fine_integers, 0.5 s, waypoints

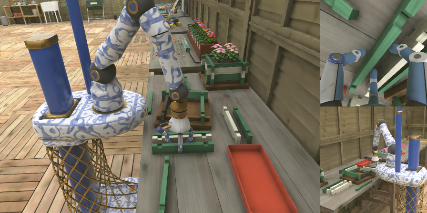R 373 -164 41, 0 0 -100, 0 100 0, 63, tips 0 -29 147, 39 22 146, -38 22 147. Base. Camera 321 -915 661, -2 87 -49, 100 0 -5
37332,-16448,4051,36,-31411,55,6272,0,-2855,14682,3926,2250,14639,-3825,2232,14659,0,0,0

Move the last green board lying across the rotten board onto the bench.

37965,-11125,8496,-285,-31381,71,6302,0,-2903,14681,3867,2267,14653,-3864,2242,14663,-6,2,0
